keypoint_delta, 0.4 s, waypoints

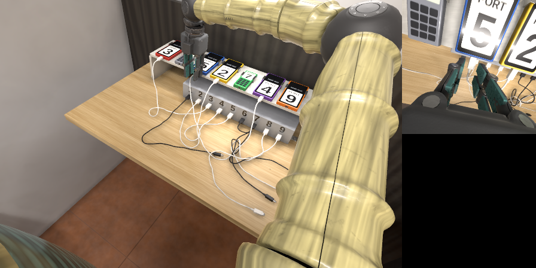R -2 470 754, 0 100 0, 84 0 -54, 27. Camera 1427, 4 73 68, 100 -6 0

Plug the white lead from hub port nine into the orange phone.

R498486495494500503502500498
